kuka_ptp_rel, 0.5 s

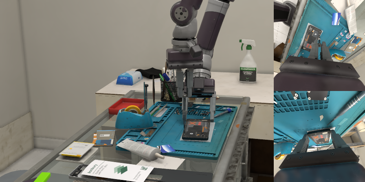R joints -20 43 56 63 76 37 -148, 402 74 25, -8 60 -80, -99 -14 0, 74. L joints 3 21 35 99 0 25 -69, 414 206 141, 0 0 -100, 92 39 0, 14. Torso joints 915. Base. Camera 121 1414 486, 33 -91 -26, -94 -33 -3

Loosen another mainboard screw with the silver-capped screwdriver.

R: GRIP(68.0)
L: PTP_REL {A1 0.12, A2 0.12, A3 -0.09, A4 -0.16, A5 0.21, A6 0.02, A7 -60.22}
L: GRIP(0.0)
